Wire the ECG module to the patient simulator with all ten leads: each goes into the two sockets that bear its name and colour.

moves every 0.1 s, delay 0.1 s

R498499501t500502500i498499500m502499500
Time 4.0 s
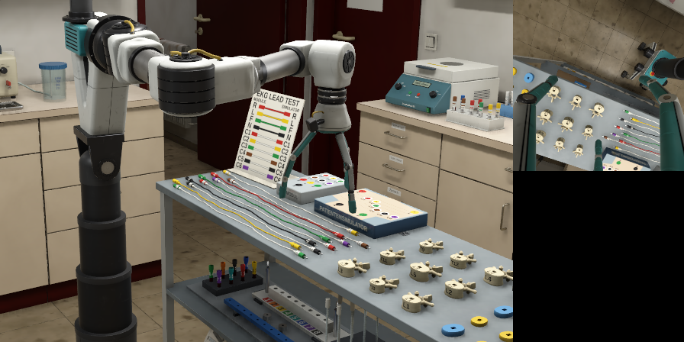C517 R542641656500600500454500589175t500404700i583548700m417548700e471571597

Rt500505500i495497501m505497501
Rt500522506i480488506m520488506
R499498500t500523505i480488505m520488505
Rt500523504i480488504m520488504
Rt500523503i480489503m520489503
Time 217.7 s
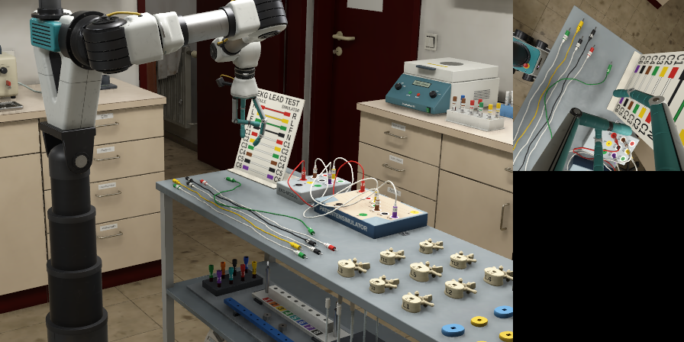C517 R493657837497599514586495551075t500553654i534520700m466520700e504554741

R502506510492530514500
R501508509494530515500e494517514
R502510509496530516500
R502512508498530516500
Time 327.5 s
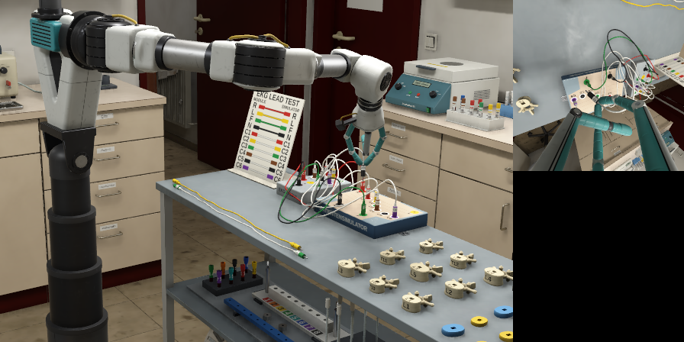C517 R577648750505581558507442581033t500553654i507503699m493503699e502570650

R533513518527509496500
R526523515522508497500
R515531510514505498500
R506535505
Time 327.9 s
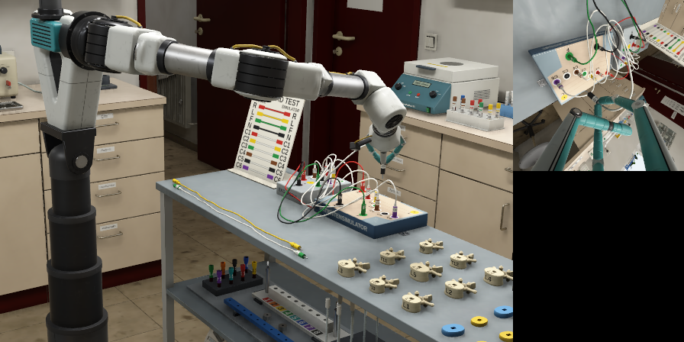C517 R589652757515559579512420558033t500553654i507503699m493503699e504578655

R499537502
R497537500e505520517
R497534500
R498528500
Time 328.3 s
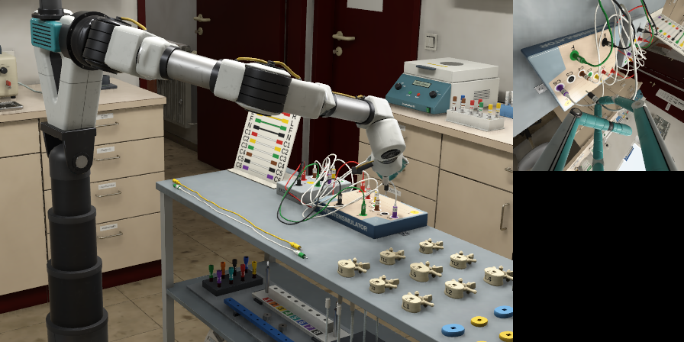C517 R590664758516556581512417555033t500553654i507503699m493503699e505584658

R498518501
R498508500e500513506
R498501501e499510503
hold
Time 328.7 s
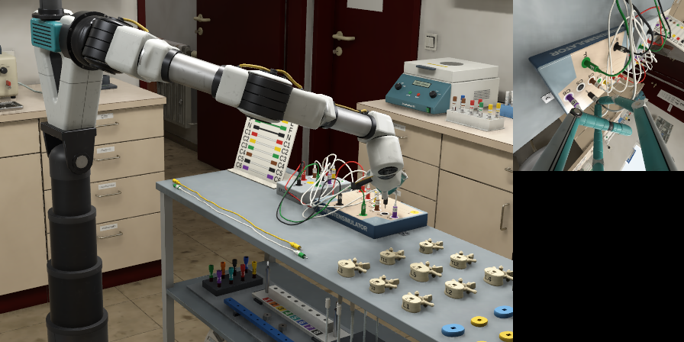C517 R591672758516556581512417555033t500553654i507503699m493503699e505589661

R498498500
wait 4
R497497500
hold
hold
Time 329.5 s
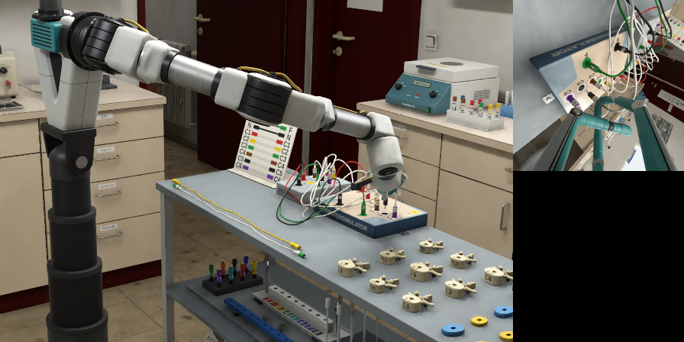C517 R590672758516557581512418555033t500553654i507503699m493503699e505589660

hold
hold
R498499501498500501500
R499500501496500501500
R499500502494500502500
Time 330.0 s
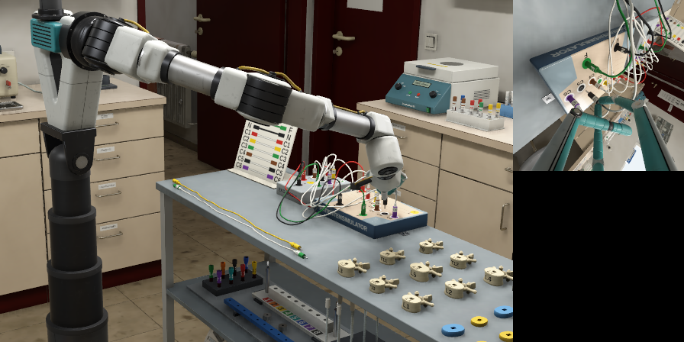C517 R590673758516558580512418556033t500553654i507503699m493503699e505588661

R499501501494500501500
R499502500
R498503500498500500500
R498503500
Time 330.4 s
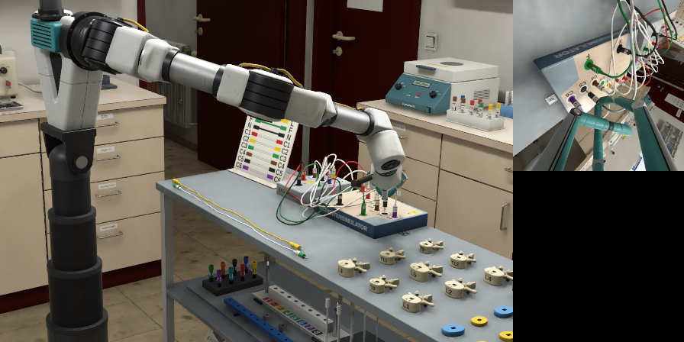C517 R591674758515562577513422561033t500553654i507503699m493503699e506587662

R498504500
R498503500
R498503500
hold
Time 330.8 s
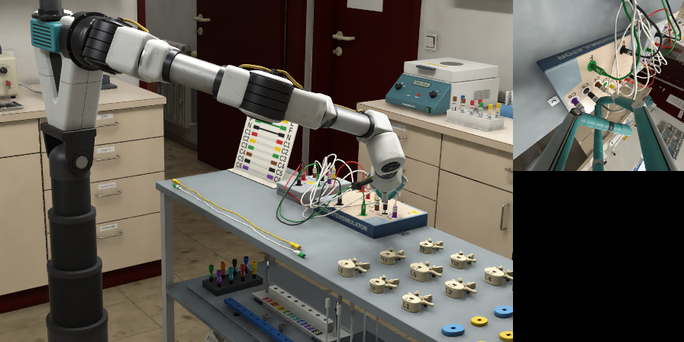C517 R591676758515563577513422561033t500553654i507503699m493503699e506588663

hold
R498500501
hold
hold
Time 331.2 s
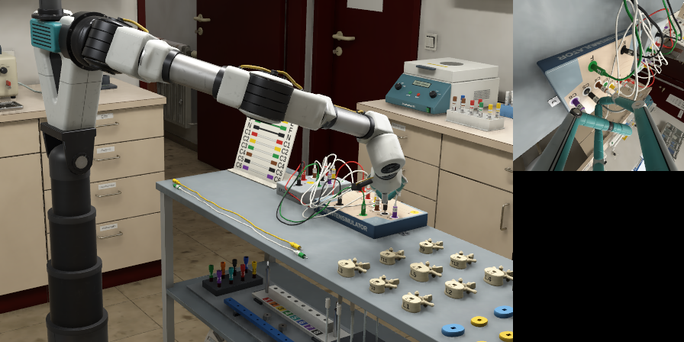C517 R591676758515562577513422561033t500553654i507504699m493504699e506589663

R497503499
R497506498
R497509498
R497512498
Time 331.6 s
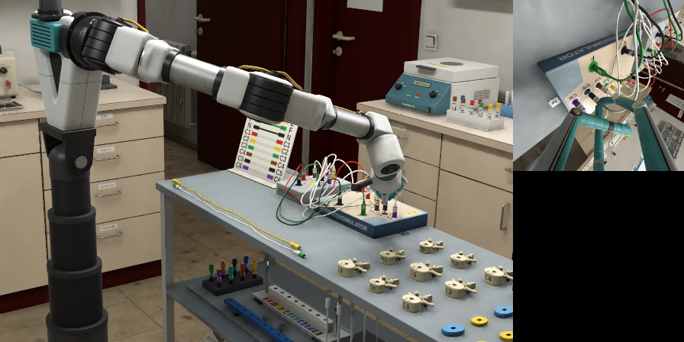C517 R590677758515562577513422561034t500553654i507505699m493505699e506589663

R497514497
R497514497
R497515497i489492496m511491496
R497516497i490489495
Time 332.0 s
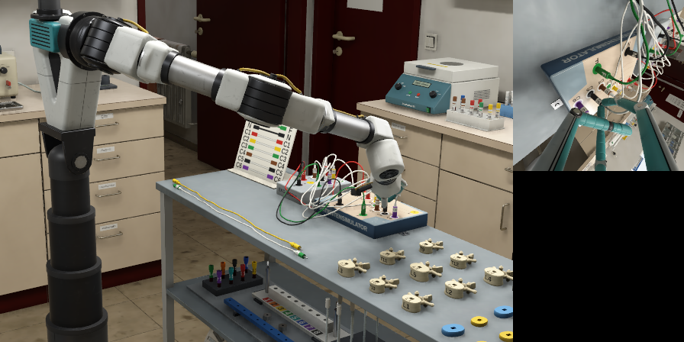C517 R590679757516562577513421560039t500553654i507510700m493511700e506591664

R497516497498500501500i489490496m511489496
Ri491491497m509490496
R497512498
R497508499
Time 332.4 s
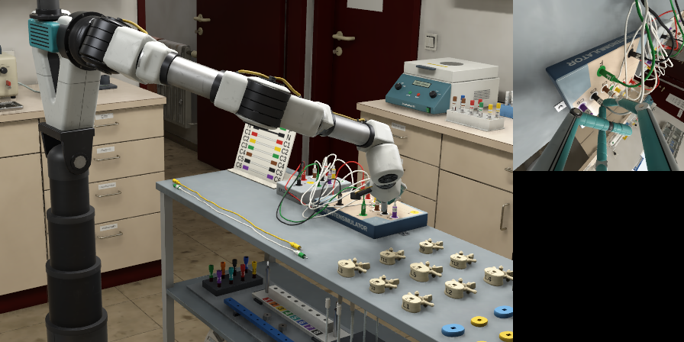C517 R590681756516562577513421560043t500553654i507513700m493514700e506592665

R497503501
R498498503
R498493506e503493503
R499489507
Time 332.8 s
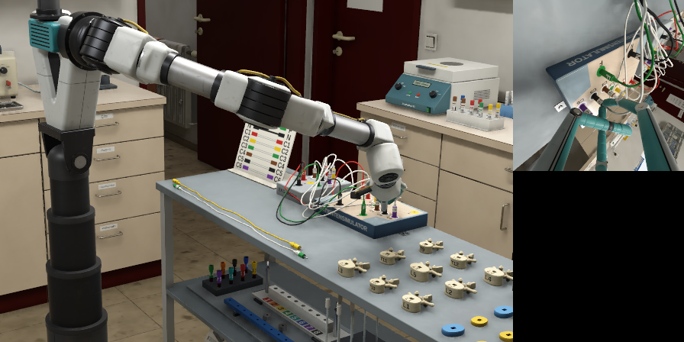C517 R590680756515562577513422561040t500553654i507510700m493511700e506591664

Ri492497498m509495497
R498493503i493502498
Ri493504499m507500498
Ri493502499m507499498
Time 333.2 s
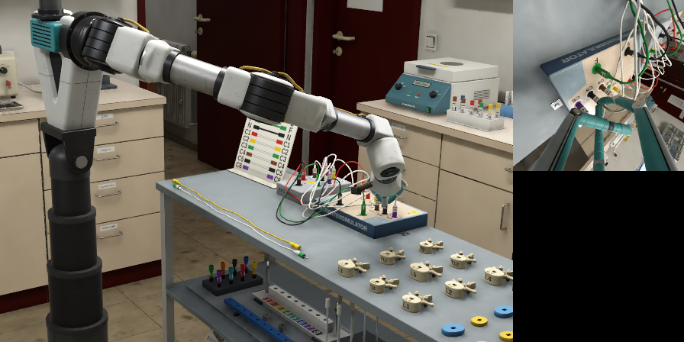C517 R590679757515563576514422562034t500553654i507505699m493505699e507589664

R498496501i494500499m507498498
Ri505503500m495503500
Ri507505499m493505499
Ri505505498m494506499
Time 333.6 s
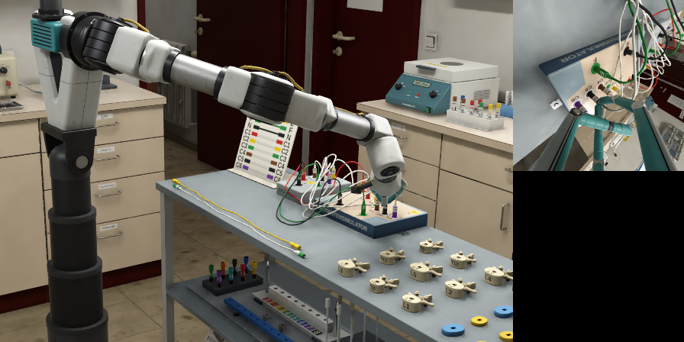C517 R590678758515563576514422561036t500553654i509505699m492505699e507589664

Ri503502500m497503500
Ri500499501m500499501
Ri499498501m501498501
hold
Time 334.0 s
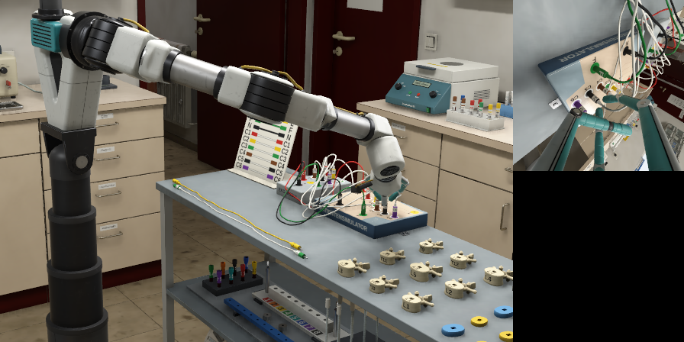C517 R590678758515563576513422561043t500553654i513508699m487509699e507589664

Rm501498500
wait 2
R497484497499501500500
R495468493498503500500
R491448489496507501500
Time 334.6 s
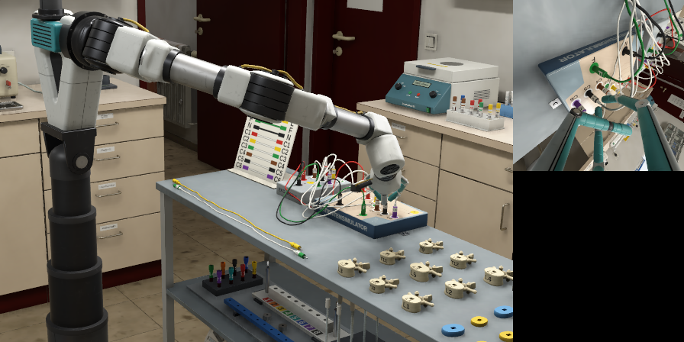C517 R590676757515563576514423562041t500553654i512507699m488507699e506588663

R484441491495510503500
R475452501494513506500e490463472
R467471512493516509500e494471484
R461485521493518511500
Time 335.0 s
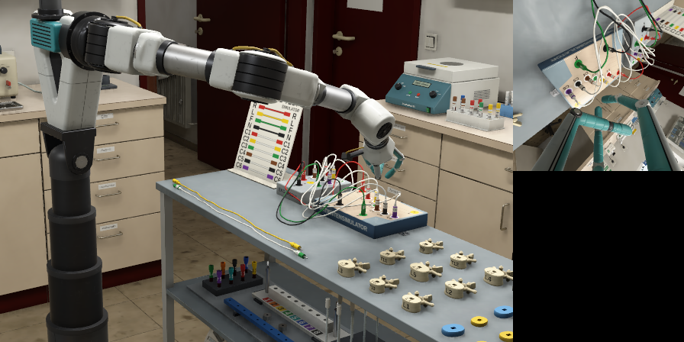C517 R585659755522569569525428564041t500553654i512507699m488506699e503576651

R458491526493519512500
R455494528493520512500
R453496531493521512500
R448497534492523514500
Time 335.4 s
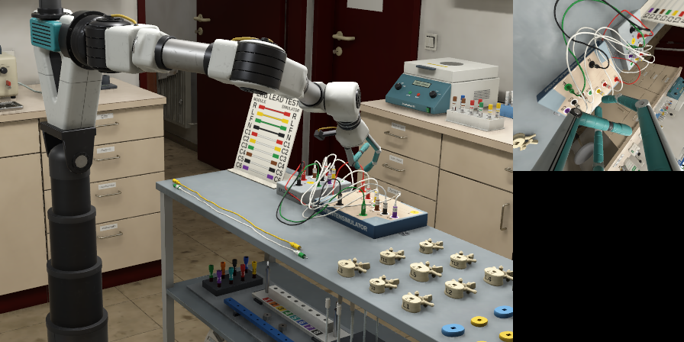C517 R571657762525578557550439562041t500553654i512507699m488506699e502570650

R444496537491526515500
R442496539490528516500
R441497540490528517500
R441497540490528517500e520494554
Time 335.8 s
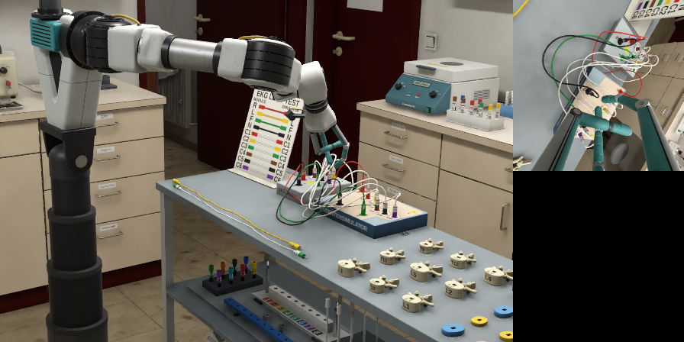C517 R549657776524590537580460545041t500553654i512507699m488506699e509570663

R441497540490527517500e519491561
R442496539489527517500e516490565
R442497539489527517500e512492566
R442498539489528517500e508495566
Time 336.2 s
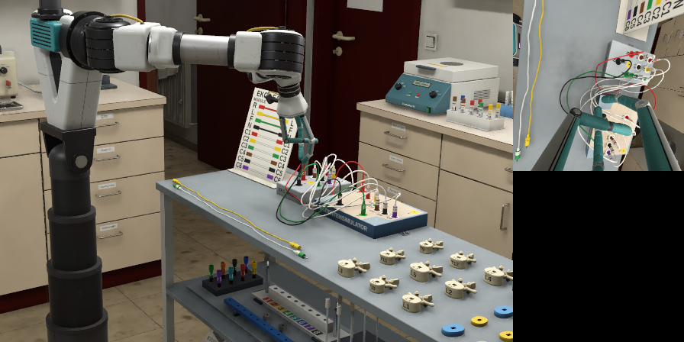C517 R531657787516597521595480522041t500553654i512507699m488506699e513568680

R442499539490528517500e504497562
R442500539492528518500
R441503538496528518500
R440508537500528517500
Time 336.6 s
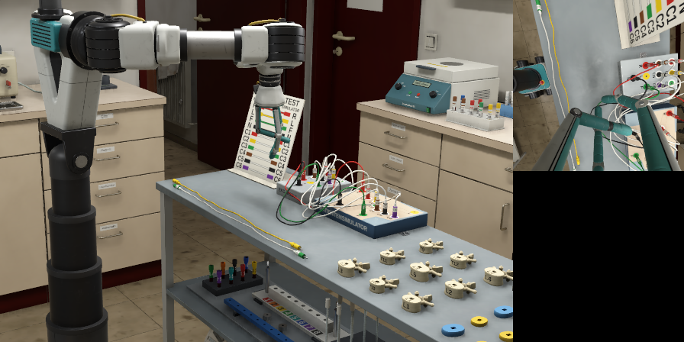C517 R507658802497600507599504485041t500553654i512507699m488506699e515567707

R440512535504528517500e497519521
R441514534508528516500e498521509
R441516533511528515500e498525503
R440518532512528515500e498530498
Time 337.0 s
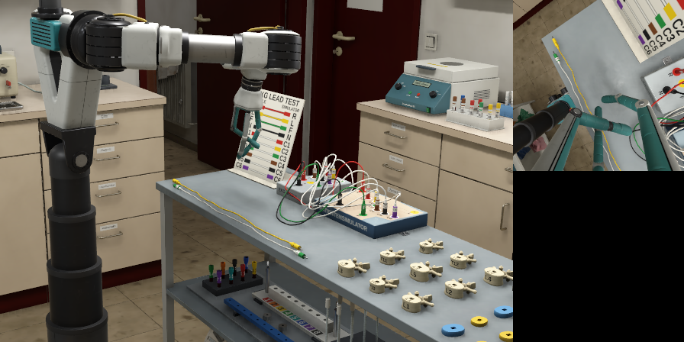C517 R488662813483597515588522457041t500553654i512507699m488506699e514572713

R444516530512526514500
R456512523509520511500
R470508516506514507500
R479505511505509505500e497520496
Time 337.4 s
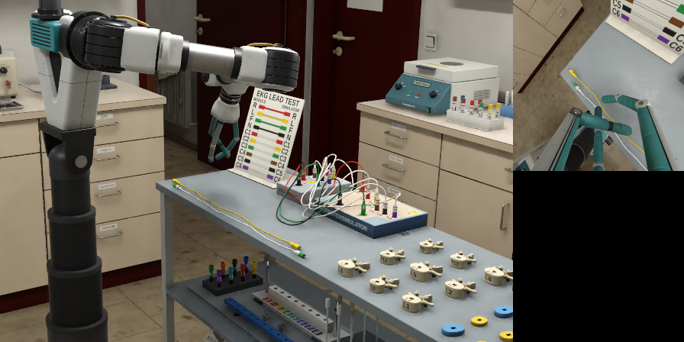C517 R469667825475591534566541437041t500553654i512507699m488506699e513584714

R482505509504508504500e494533493
R481504509504507504500e485560490
R482504509504507504500e474582488
R483505509504508504500e464588489
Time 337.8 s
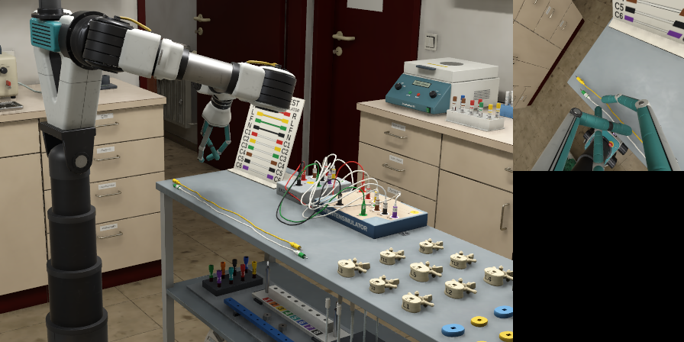C517 R462669829473588540558548434041t500553654i512507699m488506699e508602712

R481507511504510504500e451591493
R477509513505512505500e438590498
R472511515505513506500e428586502
R471512516505514506500e424575504
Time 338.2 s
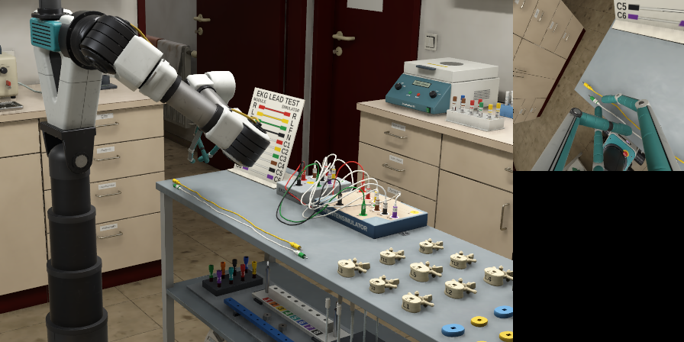C517 R455671834473584548546555430041t500553654i512507699m488506699e488634712

R472517517505513505500e425561505
R474527519505511504500e427549505
R479532518503508503500e437536505
R486531515e450525506
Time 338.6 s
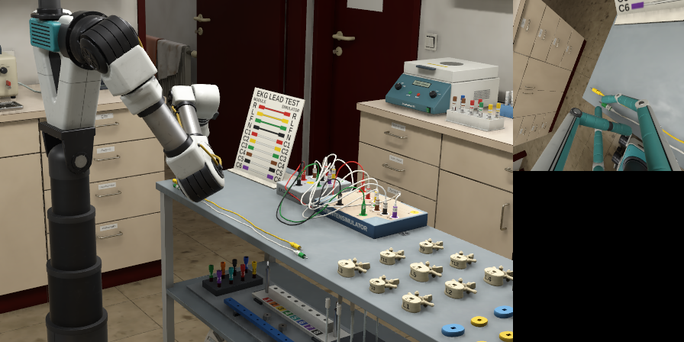C517 R447678839475579555533561428041t500553654i512507699m488506699e468649713

R493522510e465515505
R496513505e476509503
R497506502e486505501
Re493503500
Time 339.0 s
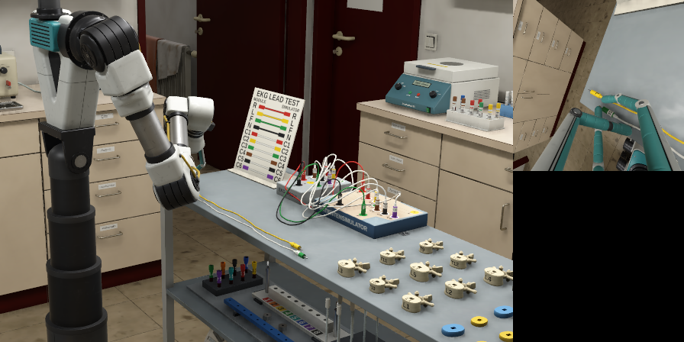C517 R445686843475579556531562427041t500553654i512507699m488506699e454656715

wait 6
R499500500
hold
hold
hold
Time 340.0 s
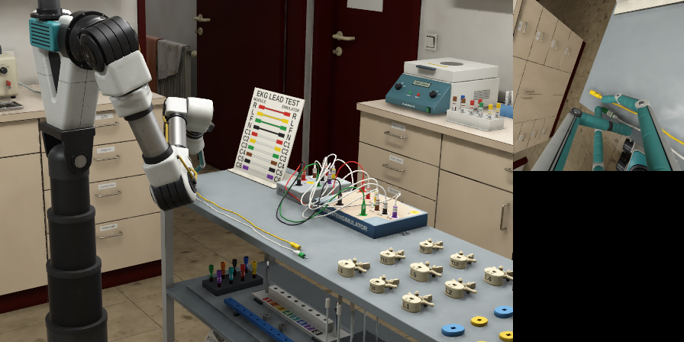C517 R445686843476579556531561427041t500553654i512507699m488506699e452657716

R498503504e494501503
R496507508500501499500e487503506
R494511511e478505510
R494513512e472506511
R494513510500501500500e473506510
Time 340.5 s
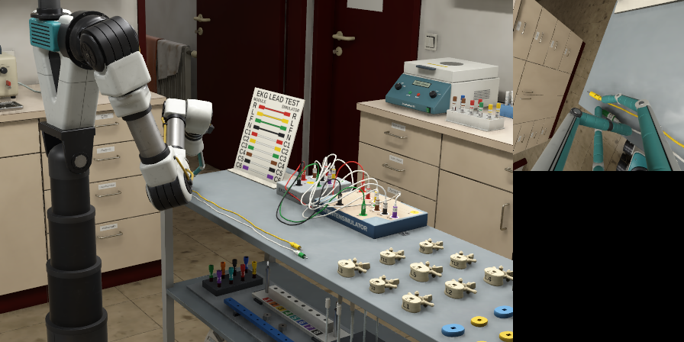C517 R444689846476579557531561427041t500553654i512507699m488506699e445658719

R496512508e478504507
R497510506e483503505
R497508504e486502504
R498506502e490502502
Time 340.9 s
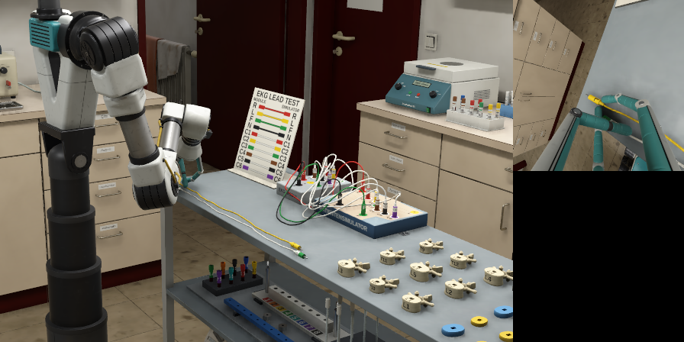C517 R443693848476579557530561427041t500553654i512507699m488506699e438659721

Re495501500
Ri500502501m500503501
Ri500504502m500504502
Ri500505503m500506503
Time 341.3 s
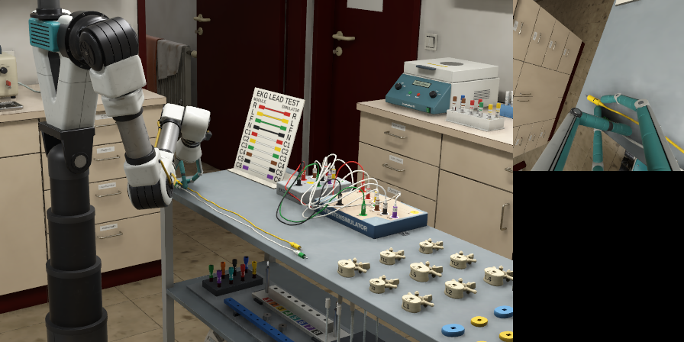C517 R443694849477579557530562427039t500553654i511505699m489505699e437660722

Ri500506503m501507503
Ri484494494m516495494
hold
Ri488495495m511496495
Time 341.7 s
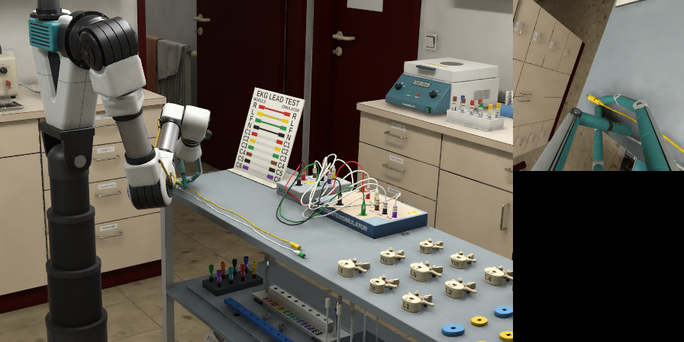C517 R443694849477579557530562427036t500553654i508505700m492505700e437660722

Ri490500497m510501497
R498499500m509502498
hold
hold
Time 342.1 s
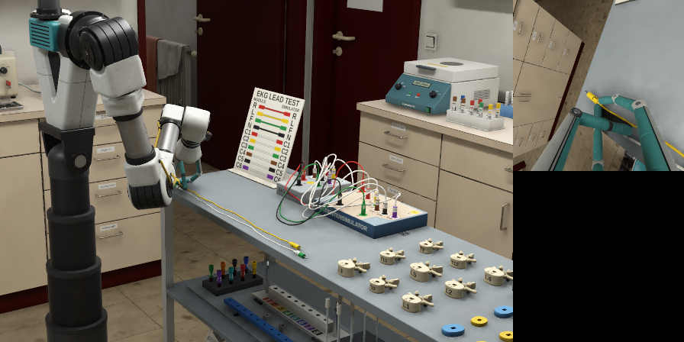C517 R442695849477579557530561427033t500553654i507502698m493503698e437660722

hold
hold
hold
R502486494498499498500e493500506
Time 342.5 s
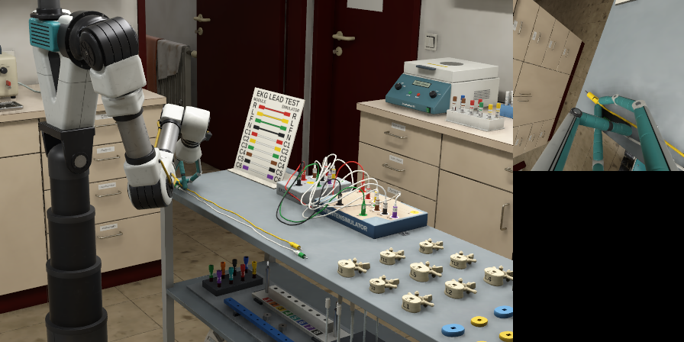C517 R442694849477579557530561427033t500553654i507503698m493503698e437660722

R506471487495497497500e496498512
R513452480490494494500e511492521
R521444478486491491500e531483530
R535443482482487487500e549471542
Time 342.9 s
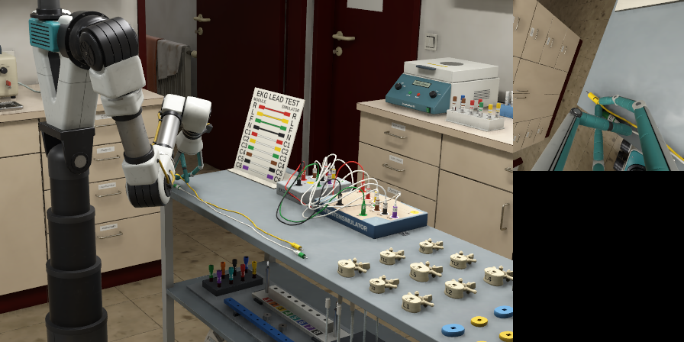C517 R445684843478584550536555424034t500553654i507504698m493504699e439658728

R547448488479485484500e564458548
R553454494477484482500e566450549
R553459497478485482500e575438539
R551461498478484482500e584424529
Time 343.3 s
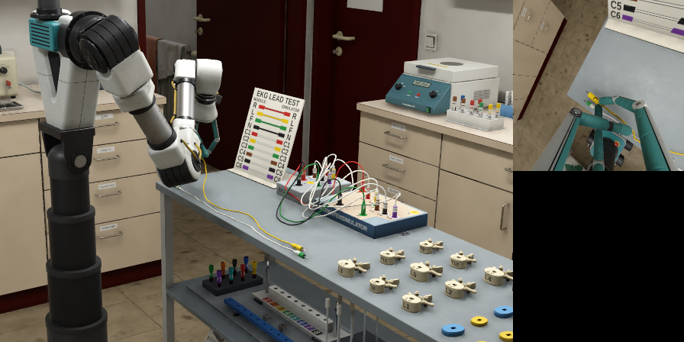C517 R463668838489596525558526423034t500553654i507504698m492504699e462642743

R553462497478484481500e585409522
R557464495478484480500e570405520
R560466495479485479500e550410519
R561472495481484478500e535418517
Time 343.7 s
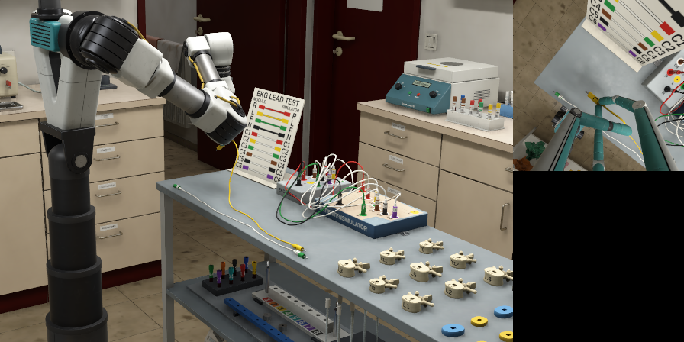C517 R481657835508600501573495432034t500553654i507504698m493504699e484618749

R562479494482484476500e527422511
R564488493484484474500e521426506
R567495492486484473500e515435502
R569500491488483473500e510455499
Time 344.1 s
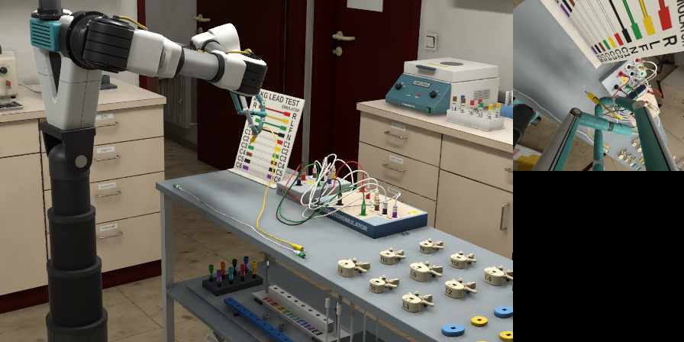C517 R508648832542589482577455455034t500553654i507504698m493504699e496584755

R569502490488483473500
R563507491489484474500
R553515492491486477500
R537525495494489484500
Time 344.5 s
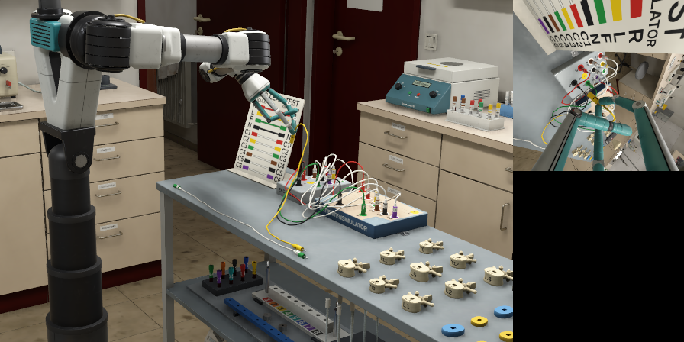C517 R535649828571568481564427478034t500553654i507504698m493504699e497579753

R518533497e497519500
R505538499e493526503
R499540500
R498538500500500499500
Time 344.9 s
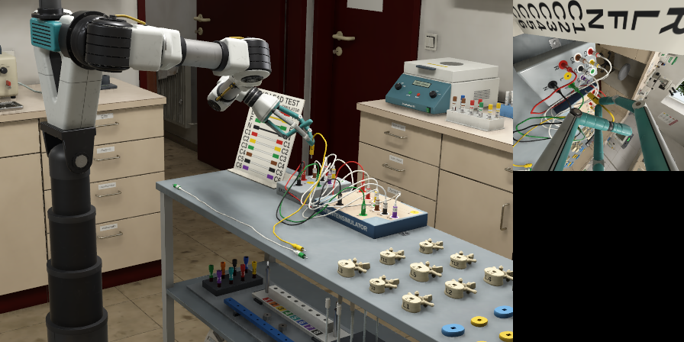C517 R543658828579559484558420485034t500553654i507504698m493504699e496584753

R498533500
R498524500
R498514500
hold
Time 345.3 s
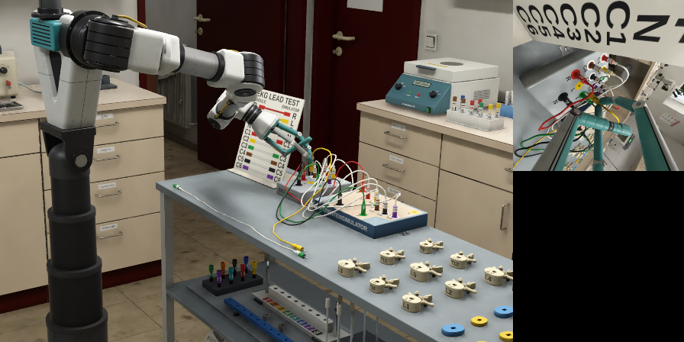C517 R543672827579559484557419485034t500553654i507504698m493504699e493594755

R498501500
hold
hold
hold
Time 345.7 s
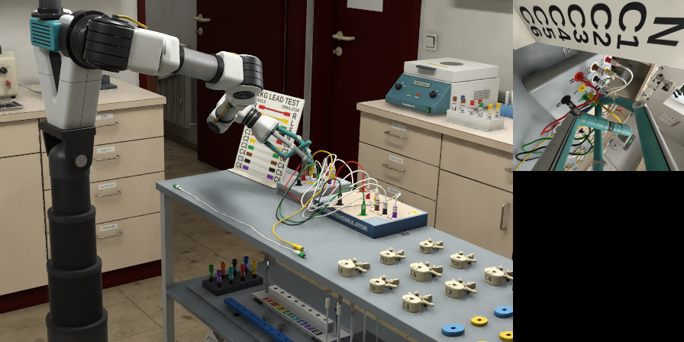C517 R543673827579559484557419485034t500553654i507504698m493504699e492594755

R498502501500500499500
R498505502500500498500
R497506502
R498505501
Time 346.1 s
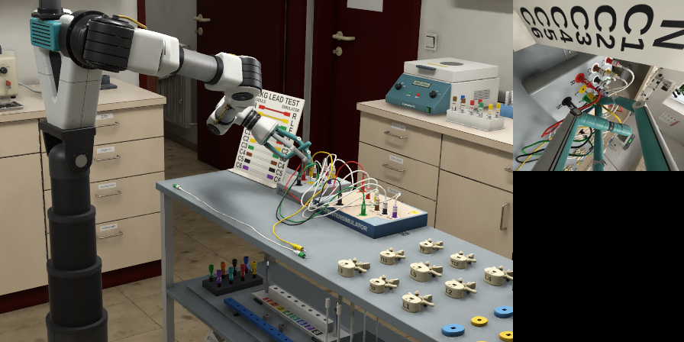C517 R542674828580558484556418485034t500553654i507504698m493504699e491596756

R499504500500500499500
R499504500
R498504500
R498504500
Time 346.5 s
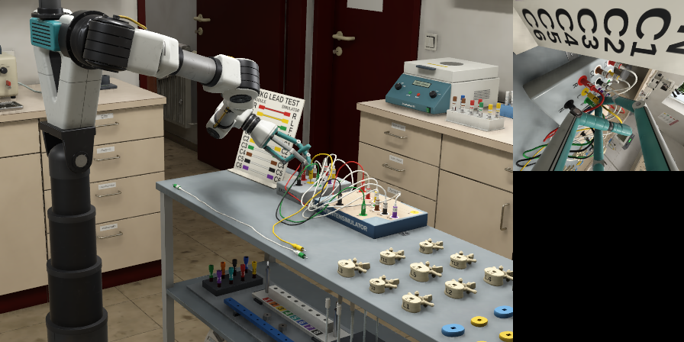C517 R543676828581557484555418485034t500553654i507504698m493505699e490597756

hold
hold
hold
R498503500
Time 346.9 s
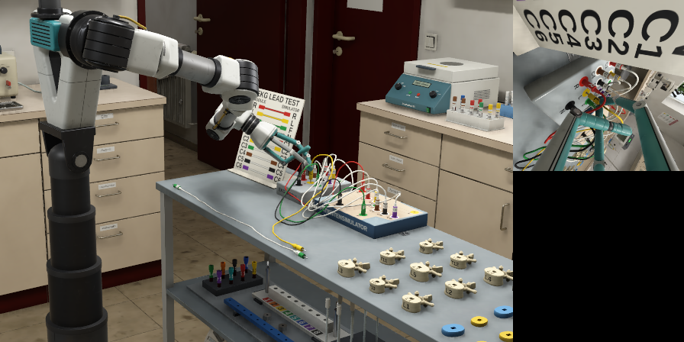C517 R543677828581557484555418485035t500553654i507505699m493506699e490598756

R497507500e497502503
R496510500
R496512500
R496513501
